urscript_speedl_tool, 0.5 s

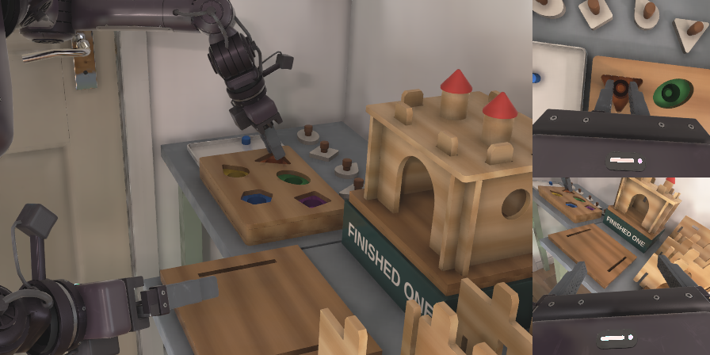R -98 442 644, 62 30 73, 77 -43 -48, 110. L 24 571 1311, 38 91 16, 38 0 -92, 23. Base. Camera 629, 1 43 90, 100 -1 0

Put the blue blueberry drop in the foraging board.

speedl(in_tool([0.000, 0.000, 0.000, 0.00, 0.00, 0.00]), a=5) # right
rq_move(0) # right
speedl(in_tool([0.009, -0.103, -0.017, 0.26, -0.01, -0.58]), a=5) # left
rq_move(186) # left
set_base([0.000, 0.000, 0.000])
